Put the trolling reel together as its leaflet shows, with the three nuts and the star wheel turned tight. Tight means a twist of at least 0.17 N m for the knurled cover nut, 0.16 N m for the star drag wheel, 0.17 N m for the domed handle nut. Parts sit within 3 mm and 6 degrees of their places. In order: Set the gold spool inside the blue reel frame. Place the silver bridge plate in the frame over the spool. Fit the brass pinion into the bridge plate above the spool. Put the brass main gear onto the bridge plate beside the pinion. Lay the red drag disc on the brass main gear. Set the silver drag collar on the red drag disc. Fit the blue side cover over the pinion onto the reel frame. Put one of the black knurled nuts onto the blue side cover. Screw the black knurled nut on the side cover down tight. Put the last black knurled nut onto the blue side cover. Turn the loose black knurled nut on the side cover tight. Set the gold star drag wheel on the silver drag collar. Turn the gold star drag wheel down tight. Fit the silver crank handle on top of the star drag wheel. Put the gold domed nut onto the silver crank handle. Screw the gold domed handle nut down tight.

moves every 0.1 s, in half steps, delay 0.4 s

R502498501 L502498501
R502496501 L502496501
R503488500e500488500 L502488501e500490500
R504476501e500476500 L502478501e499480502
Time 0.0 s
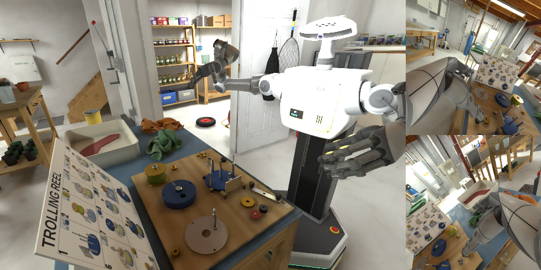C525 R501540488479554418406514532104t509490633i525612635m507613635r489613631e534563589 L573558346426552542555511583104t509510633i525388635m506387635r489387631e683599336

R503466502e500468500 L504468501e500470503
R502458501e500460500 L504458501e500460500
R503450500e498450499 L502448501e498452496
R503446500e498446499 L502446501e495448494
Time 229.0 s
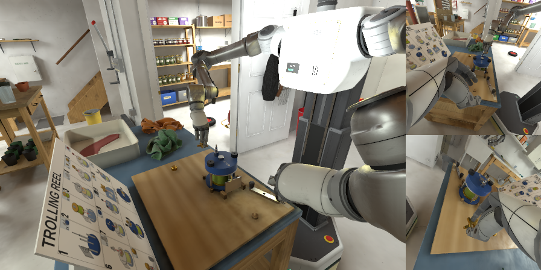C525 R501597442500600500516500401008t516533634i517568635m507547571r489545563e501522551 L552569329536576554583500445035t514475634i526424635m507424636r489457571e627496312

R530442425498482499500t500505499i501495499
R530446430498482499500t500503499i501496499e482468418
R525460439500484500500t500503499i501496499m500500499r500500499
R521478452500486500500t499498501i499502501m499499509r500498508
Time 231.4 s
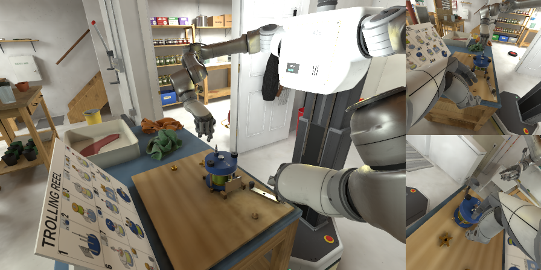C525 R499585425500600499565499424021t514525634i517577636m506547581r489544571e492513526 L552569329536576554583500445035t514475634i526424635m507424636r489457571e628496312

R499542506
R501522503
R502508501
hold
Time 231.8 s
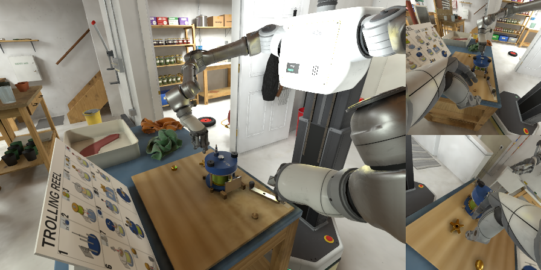C525 R496600429501600500568500426021t514525634i517577636m506547581r489544571e493520526 L552569329536576554583500445035t514475634i526424635m507424636r489457571e628496312

R501498503
hold
hold
R507510504
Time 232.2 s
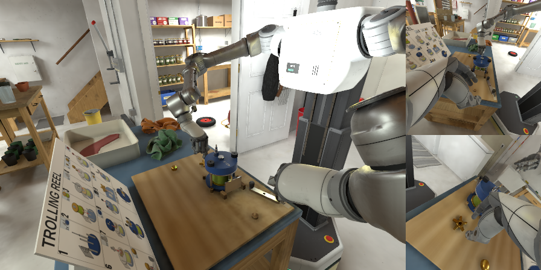C525 R495605429500600500568500426021t514525634i517577636m506547581r489544571e494523525 L552569329536576554583500445035t514475634i526424635m507424636r489457571e628496312

R516524503
R519534503
R516538503t501503500i500498500
R512536503t501507500i500495500
R505530503t502510500i500491500
R503516504500502500500t502511500i500489500
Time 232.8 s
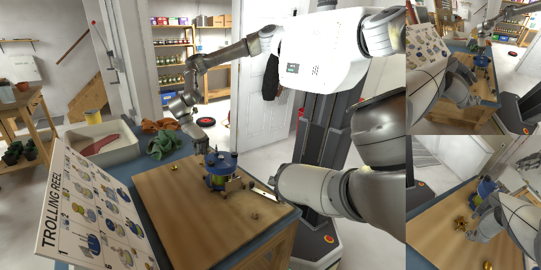C525 R497607429500600500567500426021t514525634i517577636m506547581r489544571e494525525 L552569329536576554583500445035t514475634i526424635m507424636r489457571e628496312

R503504504t501504500i500494500
Rt500501499i500496499
Rt500507497i501491496m500500498r500500498
Rt501513496i502485495m500500496r500500497
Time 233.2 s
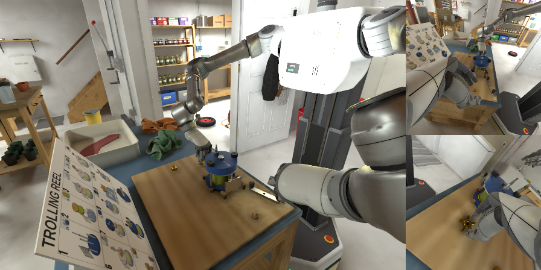C525 R499615429500600500567500426013t515531634i517573636m506547580r489544571e496530524 L552569329536576554583500445035t514475634i526424635m507424636r489457571e628496312

Rt501515495i502485495r500500497
Rt501515496m500500497r500500497
Rt501515496m500500497r500500497
R501498503t501514496m500500497r500500497
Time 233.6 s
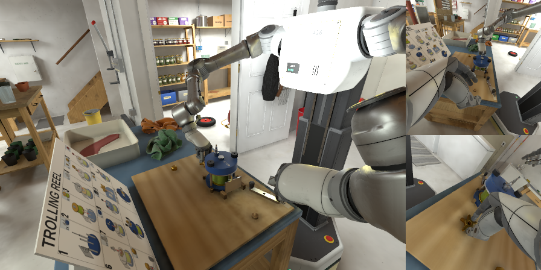C525 R499616429500600500567500426009t516533634i516569636m507547580r489544571e496530524 L552569329536576554583500445035t514475634i526424635m507424636r489457571e628496312

R501490503t500514496i502486496m500500497r500501497
R501480503t500514496m500500497r500501497e494486495
R501468503t500514496m500500497r500501497e492478498
R501458503t500514496m500500497r500501497
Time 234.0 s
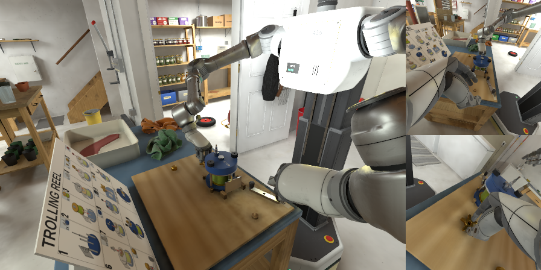C525 R499616429500600500567500426007t516534634i516568635m507547576r489544567e496530524 L552569329536576554583500445035t514475634i526424635m507424636r489457571e628496312

R501448503t500514495m500500497
R502442501t500514495m500500497r500501498
R501436503t500514496m500501498r500501499
R502432501t500514496m500501498
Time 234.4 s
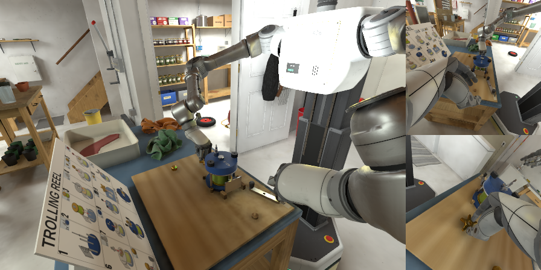C525 R499612429500600500567500426007t516534634i516568635m507547572r489545563e495527525 L552569329536576554583500445035t514475634i526424635m507424636r489457571e628496312

R506432492500502500500t500514496e490460497
R511436481501506498500t500514496
R515442474501510498500t500514496
R518448467500512500500t500514496
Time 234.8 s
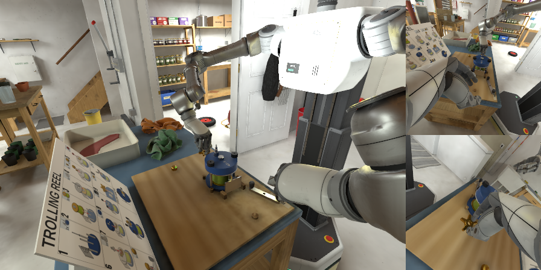C525 R499600429500600500567500426007t516534634i516568635m507548568r489546560e494521527 L552569329536576554583500445035t514475634i526424635m507424636r489457571e628496312

R522454460498514499500t500514496
R524458456498516499500t500514496
R526462455500516500500t500514496
R525466459500514500500t500514496
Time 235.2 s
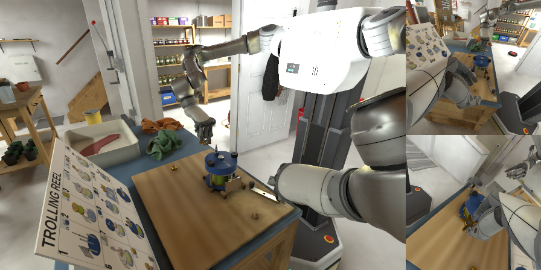C525 R501586425500600501563500423008t516534634i516568635m507548567r489546560e492513527 L552569329536576554583500445035t514475634i526424635m507424636r489457571e628496312

R522476464497514501500t500514496
R519486469497512501500t500514496
R513494478500510500500t500514496e499498475
R511502483500508500500t500514496e500502482
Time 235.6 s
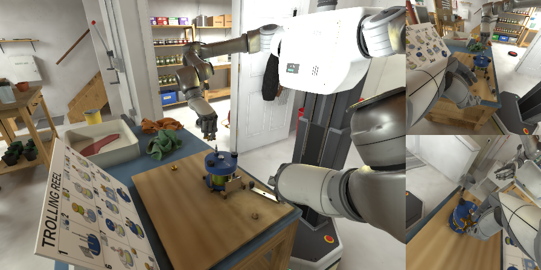C525 R506577415500600501554500416008t516534634i516568635m507548567r489546560e490509521 L552569329536576554583500445035t514475634i526424635m507424636r489457571e628496312

R507510490t500514496e501508489
R504516497t500514495
Rt500514495
R501502503t500514496
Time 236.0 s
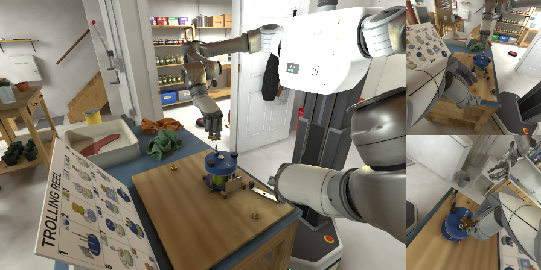C525 R510574408500600501546500411008t516534634i516568635m507548567r489546560e490508515 L552569329536576554583500445035t514475634i526424635m507424636r489457571e628496312

Rt499514496
Rt499514496
Rt499514496
Rt499514496
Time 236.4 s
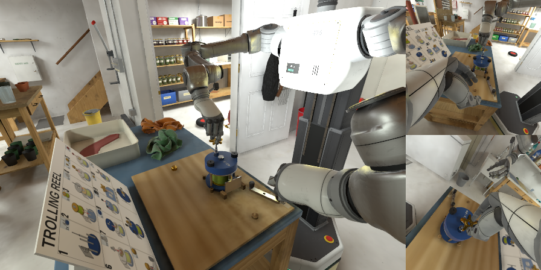C525 R510576406500600501545500410008t516534634i516568635m507548567r489546560e490510513 L552569329536576554583500445035t514475634i526424635m507424636r489457571e628496312

R503500504t499514496
R503506504501500503500t499514496
R503512504503500504500t499514496
R503516504504500502500t499514496
R501516503t499514495
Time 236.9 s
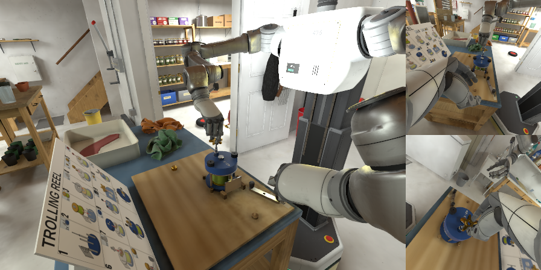C525 R510576406500600500545500411008t516534634i516568635m507548567r489546560e490510514 L552569329536576554583500445035t514475634i526424635m507424636r489457571e628496312

R501516503t499514495
R501514503t499514496
R501508503t499514496
Rt499514496i503486495
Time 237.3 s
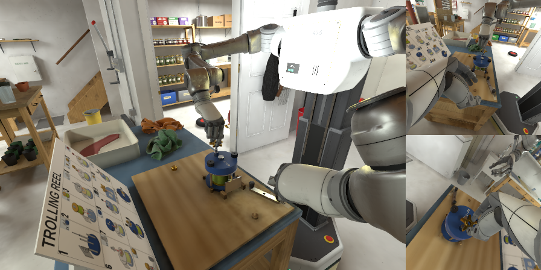C525 R511579406499600502545503411008t516534634i516568635m507548567r489546560e490511512 L552569329536576554583500445035t514475634i526424635m507424636r489457571e628496312

Rt499514496
Rt499514496
Rt499515496i501487496
Rt499515495
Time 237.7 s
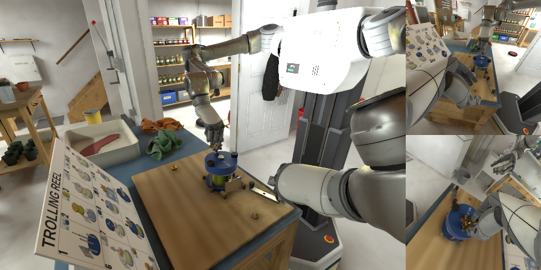C525 R510582406499600502545503411008t516534634i517568635m507548567r489546560e491513512 L552569329536576554583500445035t514475634i526424635m507424636r489457571e628496312

R503500504t499515495
R501506503501500503500t499515495
R502514501505500504500t499515496
R502514501t499514496
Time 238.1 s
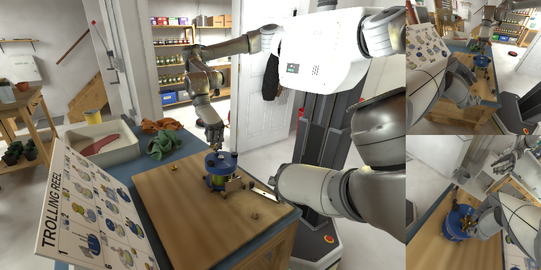C525 R510582406499600502545503411008t516534634i517567635m507548567r489546560e491513512 L552569329536576554583500445035t514475634i526424635m507424636r489457571e628496312

R502510501t499514496
R501506503t499515496
Rt499515496
Rt499515495
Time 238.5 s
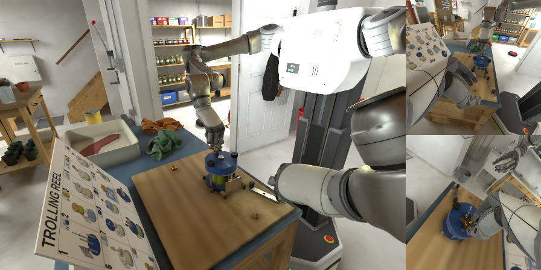C525 R511584406497600504545505411008t516534634i517567635m507548567r489546560e491514511 L552569329536576554583500445035t514475634i526424635m507424636r489457571e628496312

Rt499515495
Rt499515495
Rt499514495
Rt499511497i502489497
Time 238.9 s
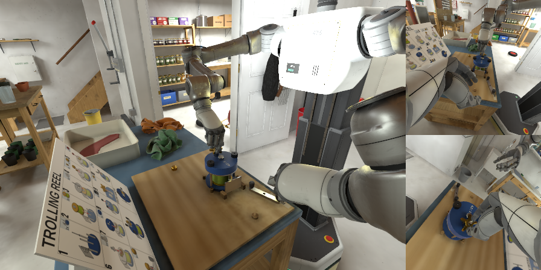C525 R510586406497600505545506411008t516534634i517567635m507548567r489546560e491514510 L552569329536576554583500445035t514475634i526424635m507424636r489457571e628496312

Rt500504499i501496499
Rt500499500i500501500
hold
Ri500501500
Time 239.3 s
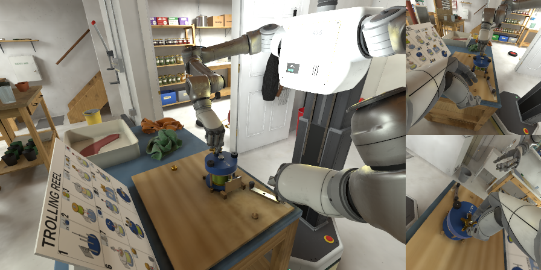C525 R510586406497600505545506411008t516534634i517567635m507548567r489546560e491514510 L552569329536576554583500445035t514475634i526424635m507424636r489457571e628496312

Rt500499500
Rt500497500i500503500
Rt499492500i500507500m500499503r500499503
Rt498490500i499511500m500499506r500499506
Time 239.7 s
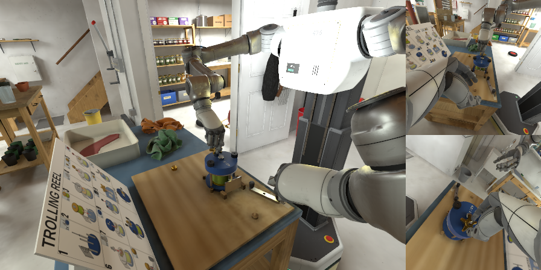C525 R510586406497600505545506411010t516532634i517569635m507548567r489546560e491514510 L552569329536576554583500445035t514475634i526424635m507424636r489457571e628496312

Rt498489500i499512500m500499506r500499506
Rt498489500i499511500m500500507r500499506
Rt498490500i500510500m500500507r500499505
Rr500499504
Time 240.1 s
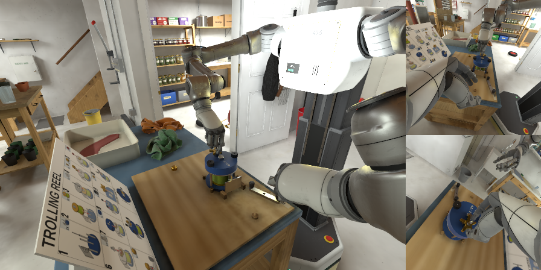C525 R510586406497600505545506411017t515527634i517574635m507548569r489546562e491514510 L552569329536576554583500445035t514475634i526424635m507424636r489457571e628496312

Rm500500503
hold
Rm500500501
Rr500500501
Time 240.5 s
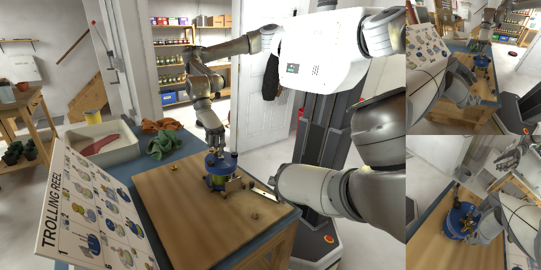C525 R510586406497600505545506411037t513514634i516588635m507547578r489544569e491514510 L552569329536576554583500445035t514475634i526424635m507424636r489457571e628496312

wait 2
R500504504495494497500t500499500i500498500
R500510504490488493500t500503500i500495500
Rt501506500i500491500
Rt501509500i500489500
Rt501509500i500489500
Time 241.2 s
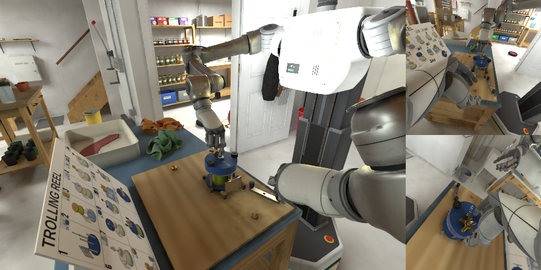C525 R510586406497600505545506411040t512512634i516590635m507547580r489544571e491514510 L552569329536576554583500445035t514475634i526424635m507424636r489457571e628496312

Rt501507500i500489500
Rt501507500i500489500
Rt502508500i501489500
Rt502510500i501495500
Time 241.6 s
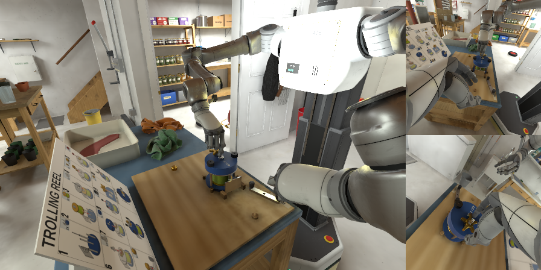C525 R510587406500600500549500413031t513517634i516582635m507547580r489544571e491516512 L552569329536576554583500445035t514475634i526424635m507424636r489457571e628496312

Rt502511500i501495500
Rt500501500i501495499
Rt500504498i501488497m500500498r500500498
Rt500510496i502483494m500500496r500500497
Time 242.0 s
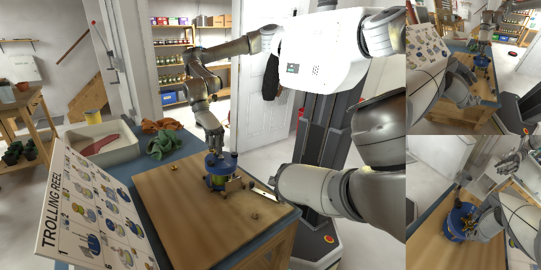C525 R510587406500600500549500413015t515526634i516568636m507547580r489544571e491516512 L552569329536576554583500445035t514475634i526424635m507424636r489457571e628496312

Rt501513496i503483494r500500497
Rt501515496i503482494m500500497r500500497
Rt501515496m500500497r500500497
Rt501515496m500500497r500500497
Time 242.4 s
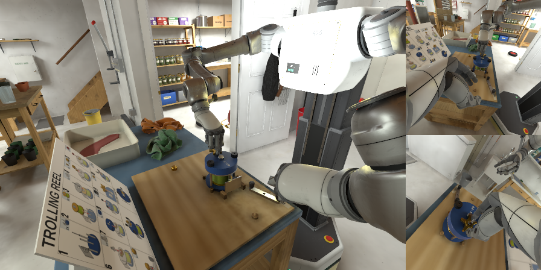C525 R511587406500600500549500413010t515531634i517567636m507547580r489544571e491516512 L552569329536576554583500445035t514475634i526424635m507424636r489457571e628496312

Rt501515496m500500497r500500497
R500494504t501514496m500500497r500501497
R500490504500498500500t501514496m500500497r500501497
R500488504t501514496m500500497r500501497
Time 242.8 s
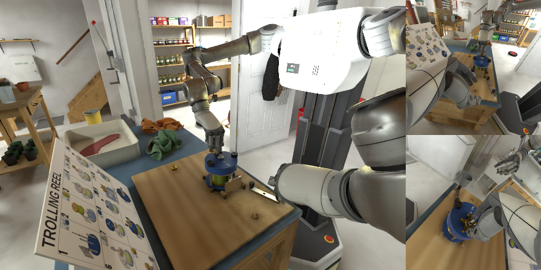C525 R511587405500600500549500413008t515531634i517565636m507547575r489544567e491516512 L552569329536576554583500445035t514475634i526424635m507424636r489457571e628496312

R500488504t501514496m500500497
Rt501514496m500501497r500501498
Rt501514496
Rt501514496r500501499
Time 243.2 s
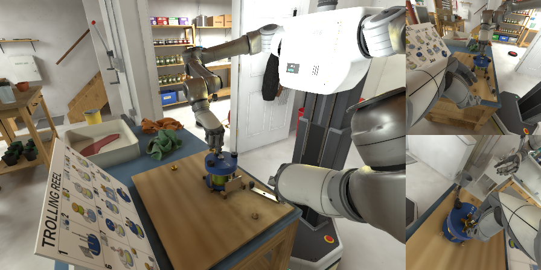C525 R511586406500600500550500413008t515532634i517565636m507548572r489545563e491516512 L552569329536576554583500445035t514475634i526424635m507424636r489457571e628496312

R498500504t500514496
R500502504t500514496
R500502504t500514496
R500502504t500514496
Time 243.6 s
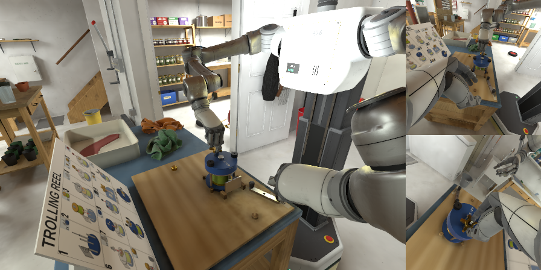C525 R511585406500600500550500413009t515532634i517565636m507548568r489546561e491515512 L552569329536576554583500445035t514475634i526424635m507424636r489457571e628496312

Rt500514496
R500502504t500514496
Rt500514496
R500502504t500514496
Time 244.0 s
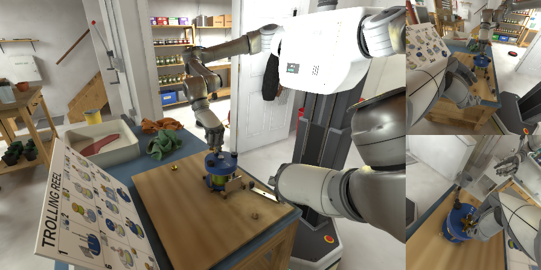C525 R511586406500600500550500413009t515532634i517565636m507549568r489546560e491515512 L552569329536576554583500445035t514475634i526424635m507424636r489457571e628496312

Rt500514496
Rt500514496
Rt500514496
R500502504t500514496
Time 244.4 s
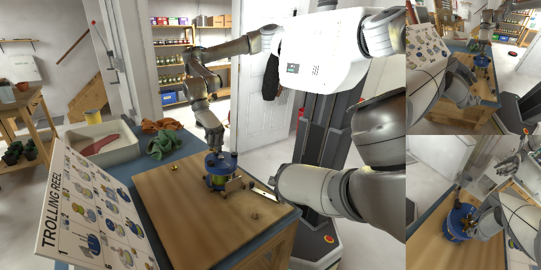C525 R511586405500600500550500413009t515532634i517565636m507549568r489546560e491515512 L552569329536576554583500445035t514475634i526424635m507424636r489457571e628496312

Rt500514496
R500500504t500514496
Rt500514496
Rt500514496
Rt500514496 Lt499504501i499494502m499504497
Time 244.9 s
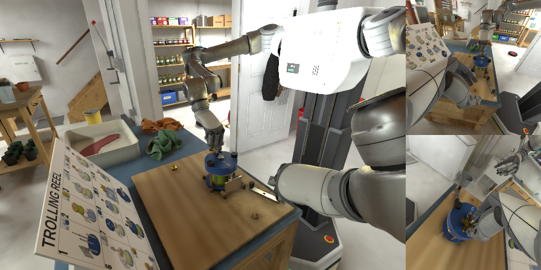C525 R511586406500600500550500413009t515532634i517565636m507549568r489546560e491516512 L552569329536576554583500445035t514475634i526424635m507424636r489457571e628496312

Rt500514496 Lt498514502i497483503m498519485
Rt500514496 Lt496525501i496473501m499526467
Rt500514496 Lt496527498i493473497m500523453
Rt500514496 Lt497522497i494481496
Rt500514496 Li495491497m501503482
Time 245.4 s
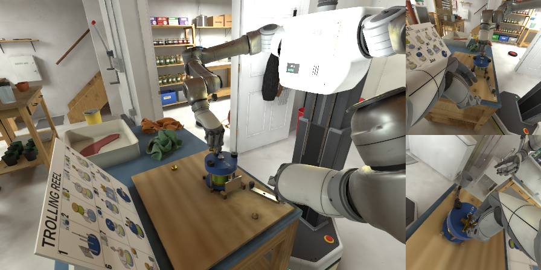C525 R511586405500600500550500413009t515532634i517565636m507549568r489546560e491516512 L552569329536576554583500445036t514476634i526422636m507424635r489457571e628496312

Rt500514496 Lm501501494
Rt500514496 Lm500500496
R500498504t500514496 Lt500497501i499506501
R500494504t499514496i503482493 L499496506499502502500t501493501i500509501
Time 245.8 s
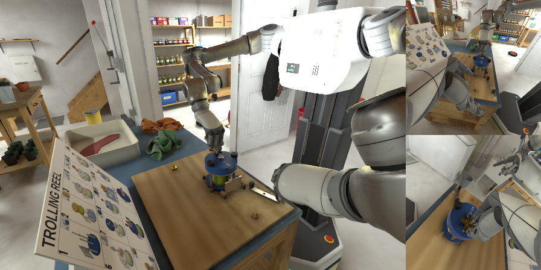C525 R511586406500600500550500413009t515532634i517565636m507549568r489546560e491516512 L552569329536576554583500445067t509505634i519391635m506453588r489457571e628496312

R500486504t499514496 L497494510497502505500t502490501i500512501
R500474504t499514496 L497492512496504507500t502489500i500511500
R500464504t499514496i503482494 L497492514497506512500t502491499i500511500
R500456504t500514496 L495490520496508513500t502491500i500510500
